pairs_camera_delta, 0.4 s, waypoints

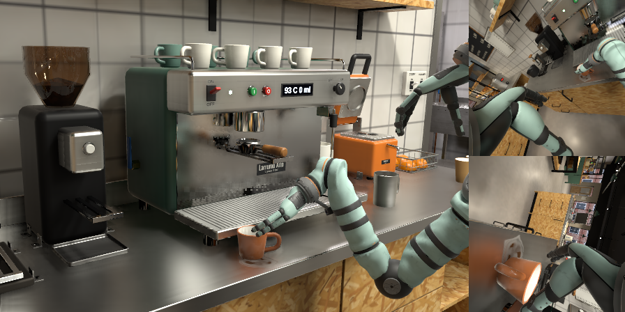R 73 164 1139, -74 53 41, -38 18 -91, 81, tips 13 -11 103, 18 89 104, 4 90 105. L 336 -45 828, -1 98 20, 99 4 -12, 81, tips 13 10 103, 18 -89 104, 3 -89 105. Camera 1371, 2 -98 -20

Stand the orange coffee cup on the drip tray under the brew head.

R: position x=-29 y=+26 z=+15 rotation rx=-0.1 ry=+0.0 rz=+0.0 thumb thumb_x=+0 thumb_y=+0 thumb_z=+0 index index_x=+0 index_y=+0 index_z=+0 middle middle_x=+0 middle_y=+0 middle_z=+0 | L: position x=+0 y=+0 z=+0
